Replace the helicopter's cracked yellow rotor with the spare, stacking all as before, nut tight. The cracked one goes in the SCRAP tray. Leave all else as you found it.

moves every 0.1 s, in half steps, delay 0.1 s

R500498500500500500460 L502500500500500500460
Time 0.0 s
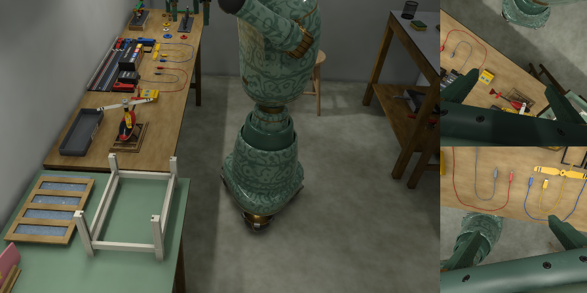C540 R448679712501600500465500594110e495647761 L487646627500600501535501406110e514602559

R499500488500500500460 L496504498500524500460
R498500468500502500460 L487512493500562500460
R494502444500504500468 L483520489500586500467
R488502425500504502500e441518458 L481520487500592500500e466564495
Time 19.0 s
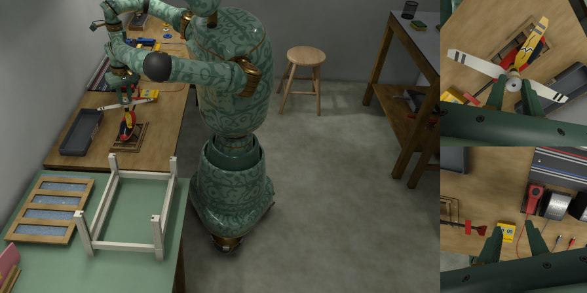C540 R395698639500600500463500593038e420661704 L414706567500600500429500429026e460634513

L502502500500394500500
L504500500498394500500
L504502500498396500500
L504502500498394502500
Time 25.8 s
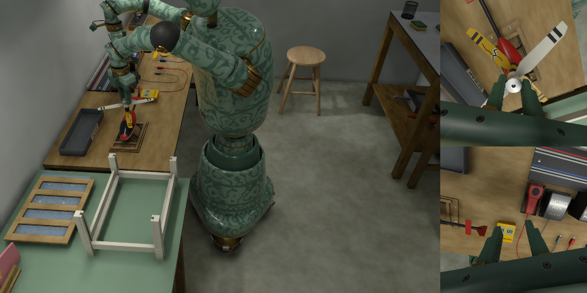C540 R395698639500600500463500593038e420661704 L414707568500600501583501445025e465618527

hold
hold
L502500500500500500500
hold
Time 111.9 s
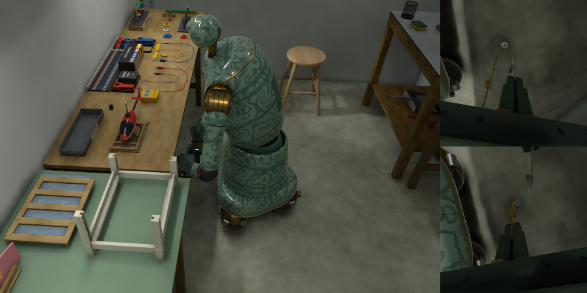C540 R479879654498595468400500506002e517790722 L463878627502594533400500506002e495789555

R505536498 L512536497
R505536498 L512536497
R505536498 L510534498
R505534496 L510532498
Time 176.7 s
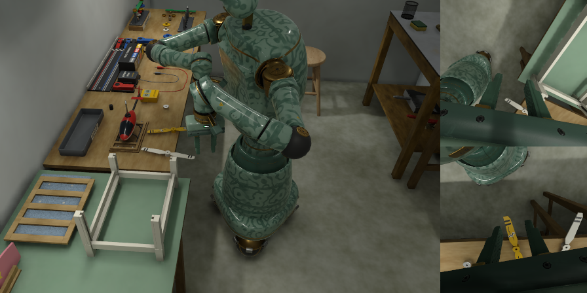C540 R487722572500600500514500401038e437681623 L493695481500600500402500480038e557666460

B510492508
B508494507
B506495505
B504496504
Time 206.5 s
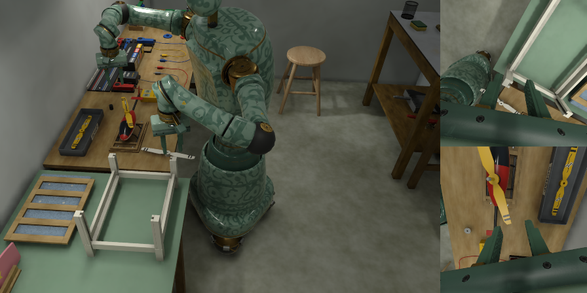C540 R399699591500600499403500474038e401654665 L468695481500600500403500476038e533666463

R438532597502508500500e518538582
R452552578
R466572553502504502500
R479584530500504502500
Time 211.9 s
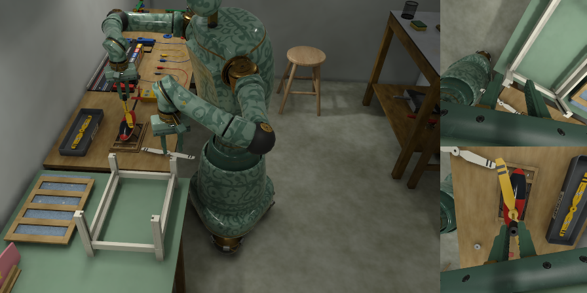C540 R414703567500600500405500468015e400655637 L468695481500600500403500476038e533666463

hold
hold
R502498500
hold
R502500500
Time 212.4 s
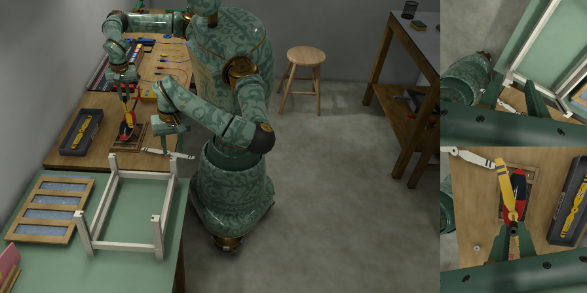C540 R413704567500600500405500468015e400656637 L468695481500600500403500476038e533666463

R500504500
R500508502
R502510502
R504510502
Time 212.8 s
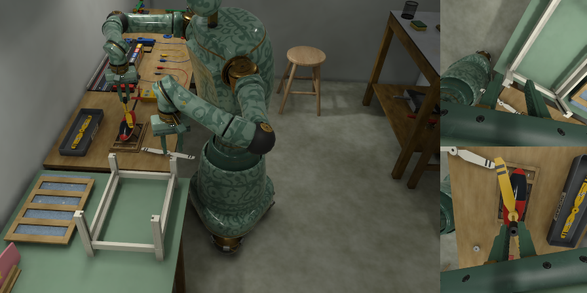C540 R413706567500600500405500468015e400657637 L468695481500600500403500476038e533666463

R500508500
R498504498
R500502500
R504500502
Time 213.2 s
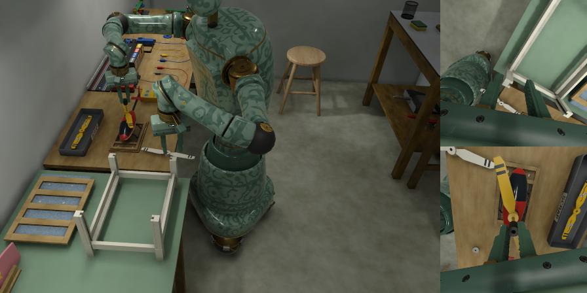C540 R413707567500600500405500468015e400658637 L468695481500600500403500476038e533666463

R504502502
R500502500
hold
hold
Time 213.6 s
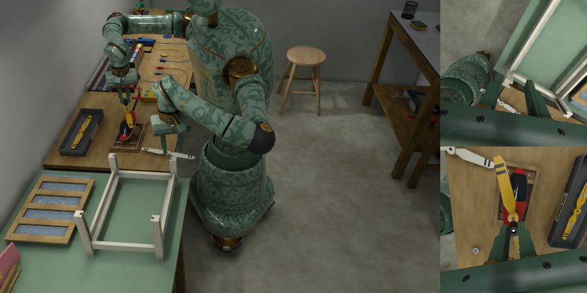C540 R413708567500600500405500468015e400658637 L468695481500600500403500476038e533666463

hold
R500518500
R500536500
R502534500
R502524502
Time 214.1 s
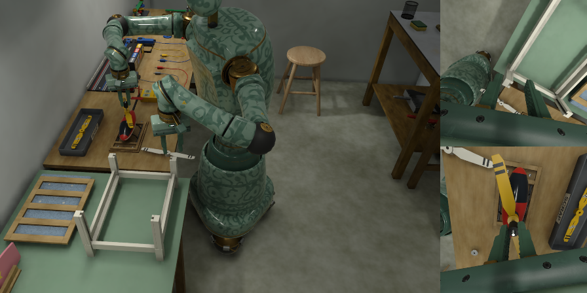C540 R413713567500600500405500468015e400662637 L468695481500600500403500476038e533666463

R502512502
hold
R500500500
hold
R502498500500500500523
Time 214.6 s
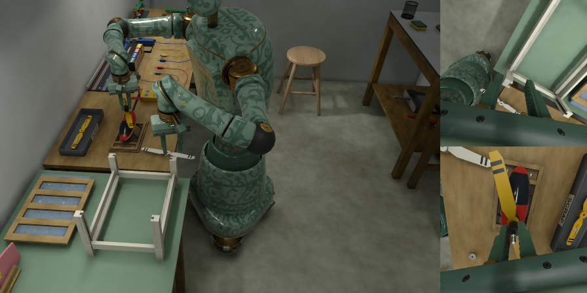C540 R413715567500600500405500468015e400663637 L468695481500600500403500476038e533666463

hold
hold
R500500502
R500496502
R500476500e500490500
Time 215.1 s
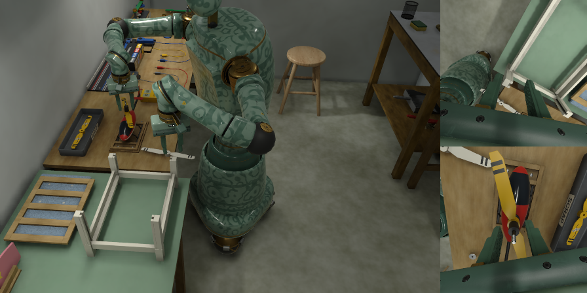C540 R413715567500600500405500468038e400663638 L468695481500600500403500476038e533666463

R502452500e500474500
R504436500500498500500
R508430497500494500500
R523448484500484500500
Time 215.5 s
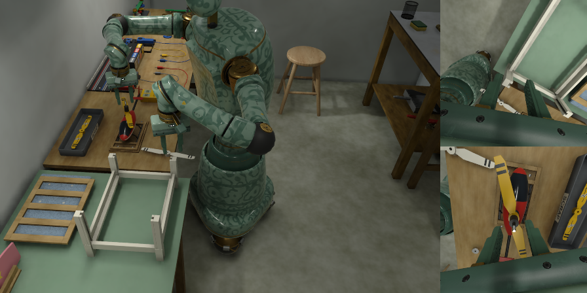C540 R414704567500600500406500467038e400655637 L468695481500600500403500476038e533666463

R545470469500470500500
R566488451500454500500
R585496439500442500500
R598500432500434500500e536520403
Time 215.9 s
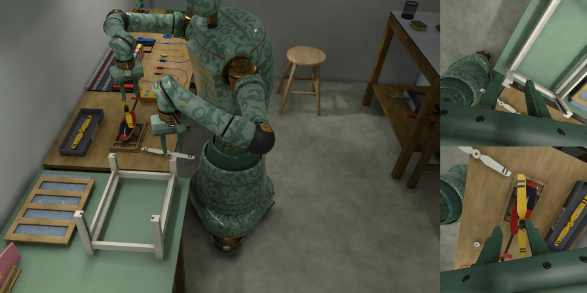C540 R425698558500600500418500442038e404653623 L468695481500600500403500476038e533666463

R600504430500432500500
R594520433498436500500
R585536439498442500500
R566556453498456500500
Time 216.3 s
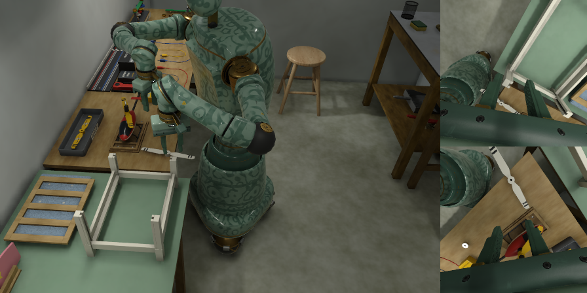C540 R446701543500600500456500410038e415660603 L468695481500600500403500476038e533666463

R545572469498470500500e531574464
R523582484498484500500e521580484
R511586491498492500500e514578497
R504588496e512574505
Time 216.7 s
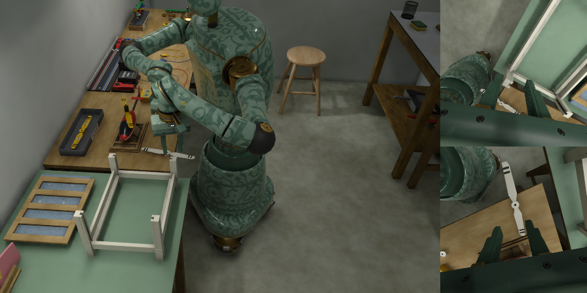C540 R455718536500600500476500403038e420676598 L468695481500600500403500476038e533666463

R502586500e511570509
R500568502e511556511
R500550502
R500526500
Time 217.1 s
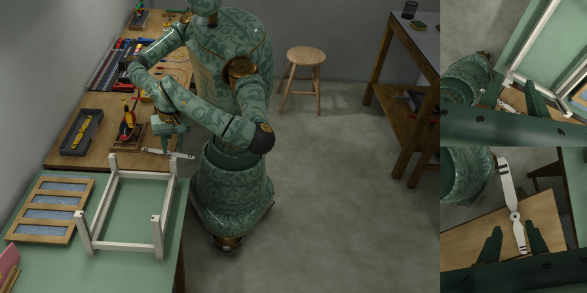C540 R455735536500600500477500403038e423689600 L468695481500600500403500476038e533666463

hold
hold
hold
R500516498
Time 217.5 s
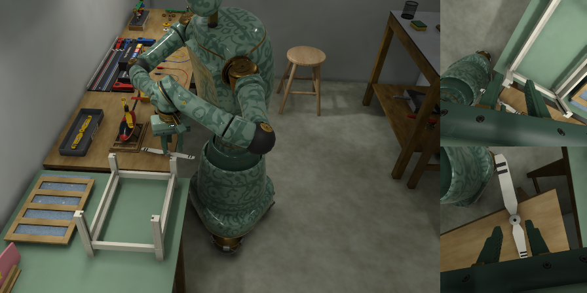C540 R455737536500600500477500403038e423690600 L468695481500600500403500476038e533666463

R498534496
R498536498
R500532500
R500524500
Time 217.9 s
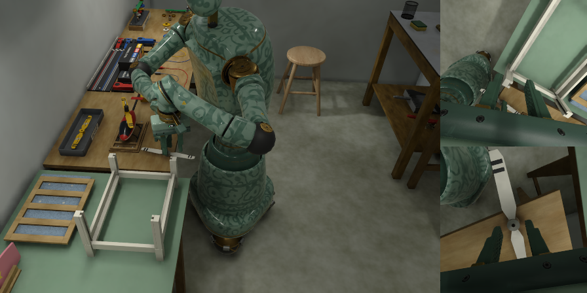C540 R455745536500600500477500403038e425695601 L468695481500600500403500476038e533666463

R500516500
R502508502
R502502502
R500500500
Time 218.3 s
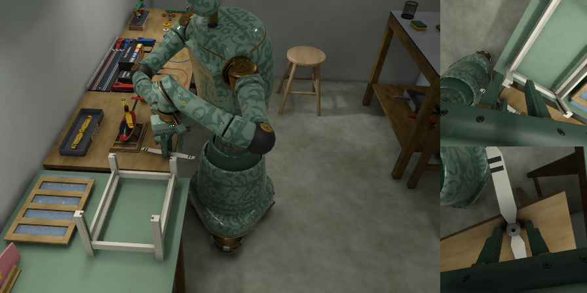C540 R455747536500600500477500403038e426696601 L468695481500600500403500476038e533666463

R500500500500500500479
hold
hold
hold
R500498500500498500495
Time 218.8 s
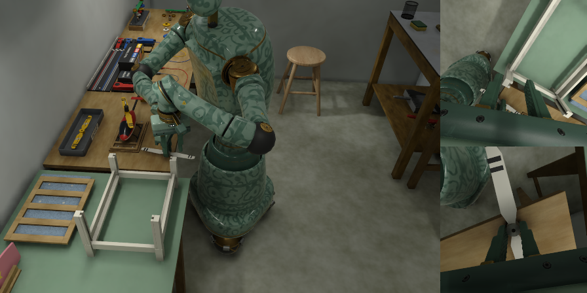C540 R455747536500600500477500403021e426696601 L468695481500600500403500476038e533666463

hold
hold
R500474502
R502446502
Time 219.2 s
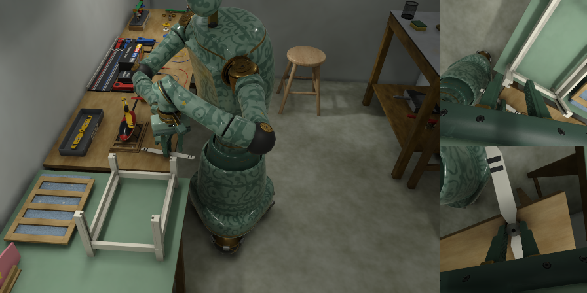C540 R455745536500600500478500402021e425695601 L468695481500600500403500476038e533666463

R502420500
R500402500e483432485
R502394502e485424485
R502394502e487418487
